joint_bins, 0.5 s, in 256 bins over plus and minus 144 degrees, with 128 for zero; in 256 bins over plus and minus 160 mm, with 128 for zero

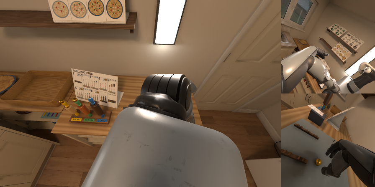R joints -25 12 78 71 64 -85 -99, -13 -605 69, 1 0 -100, 100 8 1, 42, tips 16 18 123, 26 76 125, 6 76 124, -13 40 66. L joints 16 60 68 114 -38 102 -105, 168 295 835, -27 -93 -24, -96 28 -1, 96, tips 17 13 122, 29 -106 123, 6 -107 125, -18 -107 121. Torso joints 869. Base. Head -71 54. Camera 73 -69 835, 19 -56 -81, -95 -32 0

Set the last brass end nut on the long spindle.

129 129 127 122 128 131 124 112 128 128 128 128 128 128 128 128 128 128 128 128 128 128 128 128 128 128 128 255 128 128 128 128 128 128 128 128 128 128 128 128 128 128 128 128 128 128
